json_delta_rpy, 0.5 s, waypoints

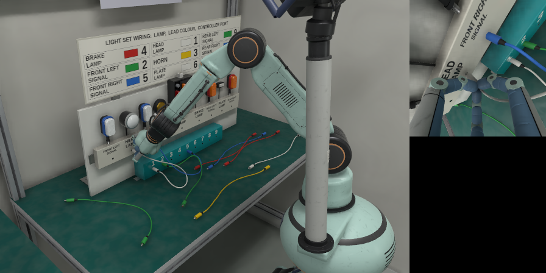R 593 188 136, 69 -10 -72, -72 3 -69, 2, tips 0 -8 130, 9 2 133, -9 3 133. Base. Camera -292 937 774, 54 -71 -44, -79 -62 2

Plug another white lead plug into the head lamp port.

{"arm": {"position": {"x": 12.9, "y": -0.3, "z": 0.1}, "grip": 0.00, "thumb": {"thumb_x": 0.0, "thumb_y": 2.6, "thumb_z": -0.5}, "index": {"index_x": -11.3, "index_y": -3.9, "index_z": -7.9}, "middle": {"middle_x": 10.7, "middle_y": -3.8, "middle_z": -7.5}}, "base": {"forward": -0.1, "left": 0.0, "turn_left": 0.0}}
